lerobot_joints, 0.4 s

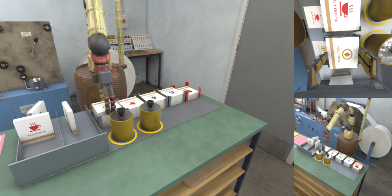R joints 15 -4 53 92 0 39 75, 490 -124 85, 0 0 -100, 100 0 0, 103. Torso joints 249. Base. Camera 1180 -327 456, -76 48 -43, 53 85 1
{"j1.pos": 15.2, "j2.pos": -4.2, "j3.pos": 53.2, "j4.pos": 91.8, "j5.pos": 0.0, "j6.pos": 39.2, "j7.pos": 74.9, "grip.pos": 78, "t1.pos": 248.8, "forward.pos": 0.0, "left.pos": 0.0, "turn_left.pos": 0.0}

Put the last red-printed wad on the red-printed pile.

{"j1.pos": 15.2, "j2.pos": -5.5, "j3.pos": 55.2, "j4.pos": 90.6, "j5.pos": 0.0, "j6.pos": 39.5, "j7.pos": 74.9, "grip.pos": 100, "t1.pos": 248.8, "forward.pos": 0.1, "left.pos": 0.0, "turn_left.pos": 0.0}
